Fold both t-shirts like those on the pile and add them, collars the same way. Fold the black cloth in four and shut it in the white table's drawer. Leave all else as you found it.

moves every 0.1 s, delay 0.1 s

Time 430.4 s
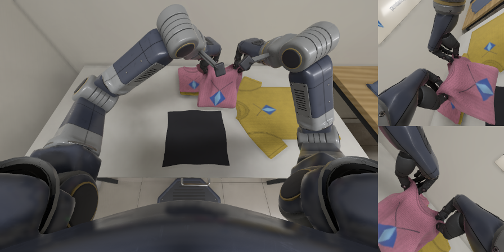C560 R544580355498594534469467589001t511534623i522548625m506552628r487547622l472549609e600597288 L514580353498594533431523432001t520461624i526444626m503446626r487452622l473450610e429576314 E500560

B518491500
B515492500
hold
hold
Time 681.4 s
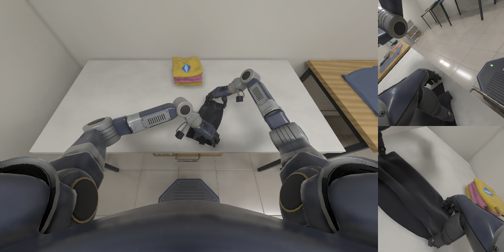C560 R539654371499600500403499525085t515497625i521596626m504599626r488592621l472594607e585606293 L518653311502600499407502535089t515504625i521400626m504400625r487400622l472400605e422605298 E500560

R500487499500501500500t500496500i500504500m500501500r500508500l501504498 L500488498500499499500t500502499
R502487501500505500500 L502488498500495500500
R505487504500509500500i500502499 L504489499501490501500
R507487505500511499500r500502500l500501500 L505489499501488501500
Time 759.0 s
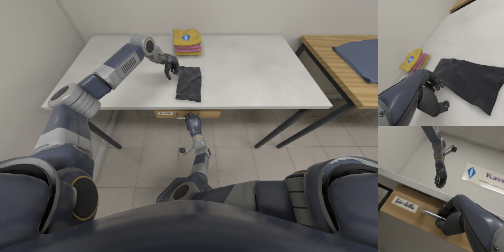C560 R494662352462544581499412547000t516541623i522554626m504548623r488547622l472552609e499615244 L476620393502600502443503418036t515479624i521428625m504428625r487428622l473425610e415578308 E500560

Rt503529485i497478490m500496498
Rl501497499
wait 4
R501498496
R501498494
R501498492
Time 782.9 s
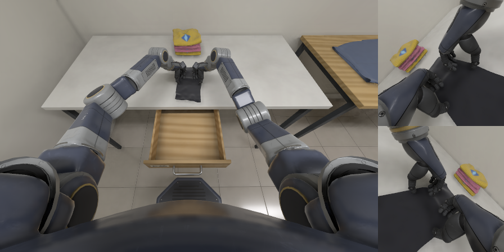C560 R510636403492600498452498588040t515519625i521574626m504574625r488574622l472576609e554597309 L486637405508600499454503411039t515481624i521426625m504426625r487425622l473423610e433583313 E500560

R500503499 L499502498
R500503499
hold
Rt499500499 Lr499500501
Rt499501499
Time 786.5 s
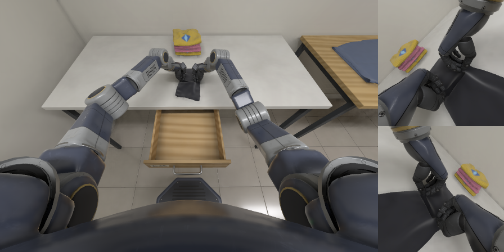C560 R510638403492600499452497588000t516544620i521558625m504557624r488556622l472557609e554597309 L486637405508600500454504411000t516456620i521442624m504441624r487443622l472441610e434584313 E500560

Rt499496502i499497500l500499500 L499503498499500500500t500501501i500504499
Rt499496502i500498500r500497500l500498500 Lt499503502i500502500m500501501
Rt499496502 Lt499504502r500501500
Rt499496501i500499500m500501501 Lt499504501i499500500
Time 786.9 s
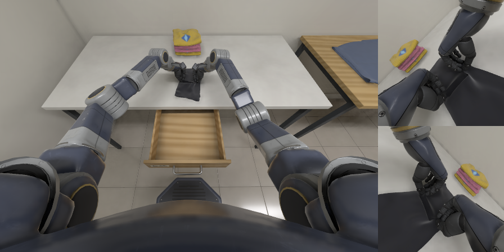C560 R510638403492600499452497588002t516540622i521556625m504557624r487554622l472556609e554597309 L486637405509600499454504411002t516459622i521443625m504441625r487445622l472443609e434584313 E500560

Rl500499500 Lt500503501r500501500l500501500
R501504498t499496501r500499500 Lt500502501r500501500
L498503498t500502501
hold
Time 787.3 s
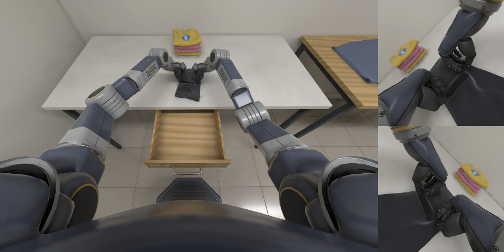C560 R510637403492600499452497588003t516539623i521556625m504557624r487553622l472554609e553597309 L486637405509600499454503411006t516463624i520443624m504441625r487446622l472444609e434584313 E500560

Ri500501500
hold
Rt499496501
Lt500501500
hold
R502504497t500504499i500496499m500499500 Lt500493498i500503500m500502500
R502503496t501515494i499490496m500496499 L498503496t501482493i500509497m500505498
R503503496t503526488i499485494m500493498 L497503495t503471487i500515494m501508497
R503504496t504527486i499483492m500492497 L497503495t503472486i499516493m501509496r500501500l500501500
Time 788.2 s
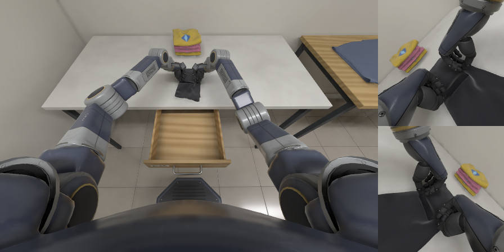C560 R510637403492600499452497588000t516541622i521555625m504555624r487552622l472554609e554598309 L486637405509600499454504411001t516459622i521444625m504443624r487446622l472444609e433584313 E500560

R503504496l500499500 L497503496i499517493
Rt503526486i498482492m501492497r500499500 Lr500501500
Rr500498500 Lt504474486i500519492m500509496r500502500l500502500
Rt504526487l500499500
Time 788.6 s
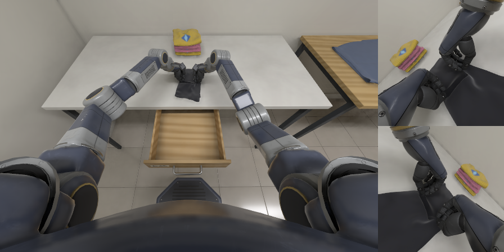C560 R510637402492600499452497588000t514543621i518556625m504555624r487551622l472553609e554599308 L486637404509600499454504411000t517457622i522443625m505444624r487447622l472446610e432584313 E500560

R503504498i501481492
L498504499t502473486
Rt506526486i503480492m501491496l500499500
hold
hold
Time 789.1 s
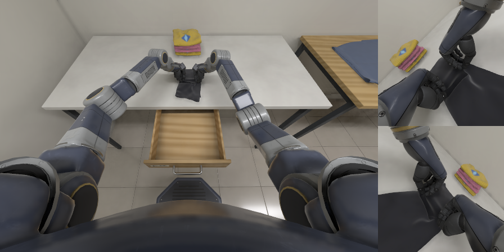C560 R510637402492600499452497588000t513543622i517556625m504555625r487551622l472552609e554599309 L486637404509600499454504411000t518457622i523443625m504444624r487449622l472447609e432584313 E500560

Rr500499500
R502502499t505527486 L498501498
R502497499 L498497498i497520492
R502492498 L499492499
R502489498l500499500 L499488499t501473485i494519492m500509496r500501500l500501500
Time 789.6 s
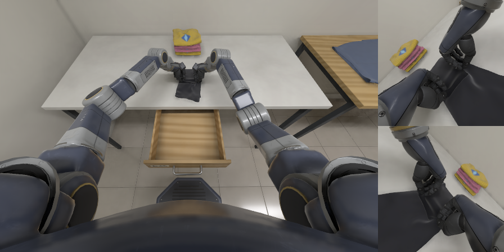C560 R511636402492600498452498588000t514543622i518556625m505556625r487550622l473552609e555598308 L485636403509600499454503411000t519456622i530446625m504445624r487449622l472447609e432583312 E500560

R501487498i501479491 L499487498t500473485i490516493
R500487499 L500487498m501508497r500501500
R500487499m500490496 L500487498i496521491r500501500
R500488499t503527485r500499499 L500487498m501508497l501501500
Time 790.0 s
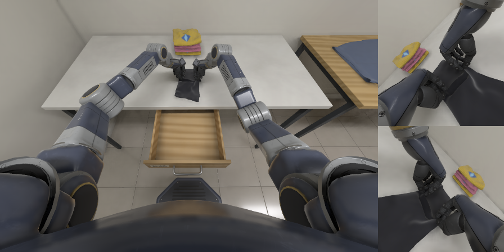C560 R511631402492600498453498588000t516544622i523555626m505555625r487550622l473551609e555597309 L485631403508600499454503411000t518453621i525443626m504447624r487450622l472448609e431582313 E500560

R500488499 L500488498
R500488499t503528485r500499500l500499500 L500488499i498523490
R500490498 L500491499r500501500
Rm500491495 L500495498
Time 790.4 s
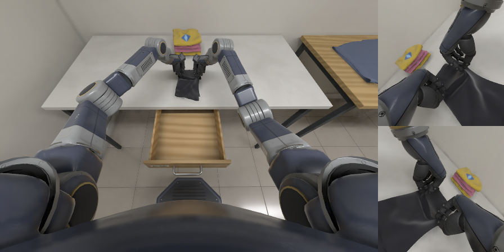C560 R511626402492600498452498588000t516544622i524555626m504554625r487549622l473551609e555595310 L485626403508600499454503411000t518453621i524442626m504448624r487450622l473449609e430580313 E500560

Li494521491
Ri496480491
Rm501491496 Lt501475487l500501500
Li498523490
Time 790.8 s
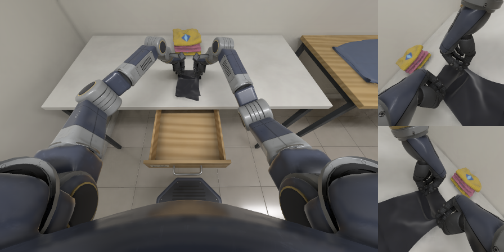C560 R511626402492600498453498588000t516545622i522556626m503553624r487548622l473550609e555595310 L485626403508600499454503411000t517452621i521442627m504449624r487451622l473449609e430579313 E500560

Ri498478490
Rr500499500
Lt503476486
Lm501507497
Rt503528485i496479491
hold
R500494498l500499500 L500494498
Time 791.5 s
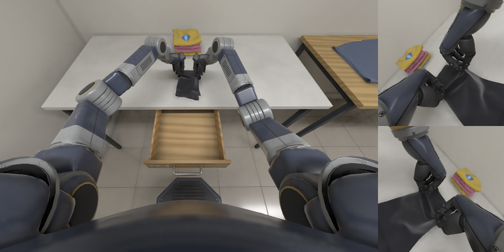C560 R511626402492600498452498588000t516544622i523555626m504553625r487548622l473550609e555595310 L485626403508600499454503411000t517452621i519441627m504448624r487451622l473450609e430579313 E500560

R500488497501500500500m501491495 L500488497501500500500
R501484497i497478490 L500484496502500500500
R501485496501500500500 L500485496
R500484496502500500500 L499485497501500500500
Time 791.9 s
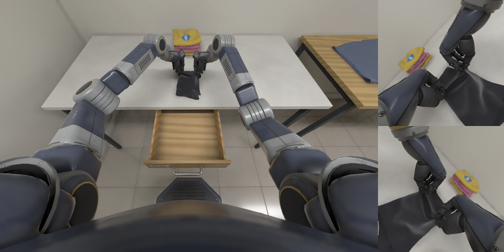C560 R511622401492600499452497588000t516544623i522555626m504553625r487547622l473549609e556594310 L486622403509600500454504411000t517452621i519441627m504448624r487451622l473450609e428578313 E500560

R500485496 L500485497501500500500e497491501
R501485497501500500500 L500484496501500500500
R501484497501500500500 L500484496501500500500
R501484496501500500500 L499484496501500500500
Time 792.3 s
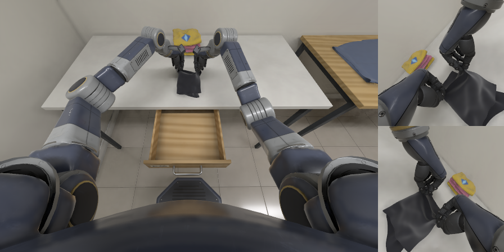C560 R511616400492600501453495588000t516544623i522556626m504553625r487547622l473549609e557594310 L485615402508600502454505411000t517452621i519441627m504448624r487451622l473450609e426575313 E500560

R501484496501500500500 L499485496501500500500
R501485497501500500500 L500485496501500500500
R500485497502500500500 L500485497502501500500
R500485496 L500485497
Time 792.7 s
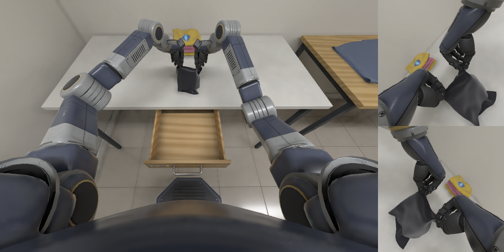C560 R511609399492600503453494588000t516544623i522556626m504553625r487547622l473549609e557592311 L485609401509600503454507411000t517452621i519441627m504448624r487451622l473450609e424573313 E500560

R501485496501500500500 L500485496501500500500
R501485497 L500484496
R500485497501500500500 L500484496501500500500
R500485496 L500485496
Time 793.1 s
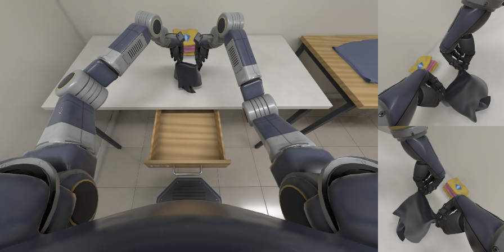C560 R511603398492600505453492588000t516544623i522556626m504553625r487547622l473549609e558591312 L485602400509599505454508412000t517452621i519441627m504448624r487451622l473450609e423571313 E500560

R500485496502499500500 L499486497501500500500
R500489497 L500490497
L500495498501500500500
hold
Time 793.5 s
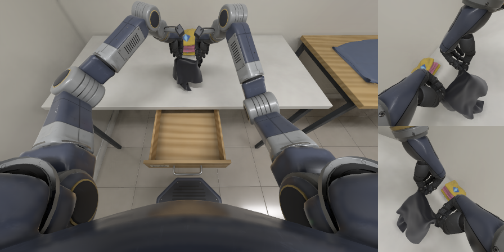C560 R511597397492599507452490587000t516544623i522556626m504553625r487547622l473549609e558589313 L485597399509599506454510412000t517452621i519441627m504448624r487451622l473450609e422569313 E500560

hold
hold
hold
hold
